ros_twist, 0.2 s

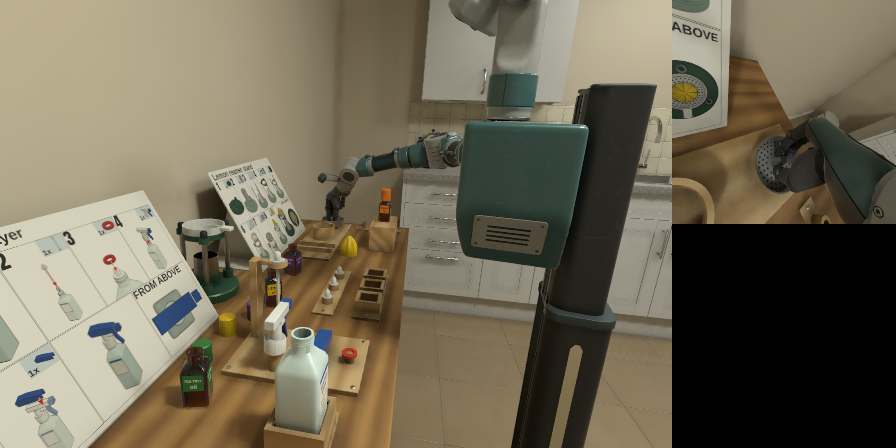R 597 -590 45, 1 0 -100, 72 -69 0, 8, tips 15 34 124, 24 58 125, 6 57 125, -10 40 61, -21 40 55. Base. Camera 73 730 420, 35 -90 -27, -93 -37 3

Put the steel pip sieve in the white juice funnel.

twist: {linear: {x: 0.010, y: 0.071, z: 0.110}, angular: {x: 0.00, y: 0.00, z: 0.00}}
gripper: {position: 0.000}
thumb: {thumb_x: 0.000, thumb_y: 0.000, thumb_z: 0.000}
index: {index_x: 0.000, index_y: 0.000, index_z: 0.000}
middle: {middle_x: 0.000, middle_y: 0.000, middle_z: 0.000}
ring: {ring_x: 0.000, ring_y: 0.003, ring_z: -0.007}
little: {little_x: -0.004, little_y: -0.002, little_z: -0.006}
cmd_vel: {linear: {x: 0.000, y: 0.000}, angular: {z: 0.00}}
